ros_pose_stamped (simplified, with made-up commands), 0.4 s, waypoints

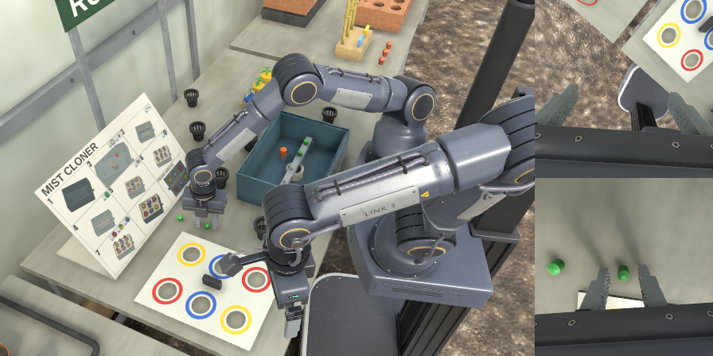R 555 29 23, 0 0 -100, -100 0 0, 35. L 320 401 325, 0 0 -100, 35 -94 0, 110. Base. Camera 312 792 1025, 7 -69 -72, -99 -13 3
right_pose: {position: {x: 0.5554, y: 0.0288, z: 0.0227}, orientation: {x: 0.706, y: -0.709, z: 0.000, w: 0.001}}
right_gripper: {position: 0.0350}
left_pose: {position: {x: 0.3204, y: 0.4012, z: 0.3246}, orientation: {x: 0.984, y: 0.176, z: 0.001, w: 0.001}}
left_gripper: {position: 0.1100}
base: {forward: 0.0000, left: 0.0000, turn_left: 0.000}

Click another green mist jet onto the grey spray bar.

right_pose: {position: {x: 0.5553, y: 0.0295, z: 0.0156}, orientation: {x: 0.706, y: -0.709, z: 0.000, w: 0.000}}
right_gripper: {position: 0.0000}
left_pose: {position: {x: 0.3202, y: 0.4012, z: 0.3246}, orientation: {x: 0.984, y: 0.176, z: 0.001, w: 0.000}}
base: {forward: 0.0001, left: 0.0000, turn_left: 0.000}
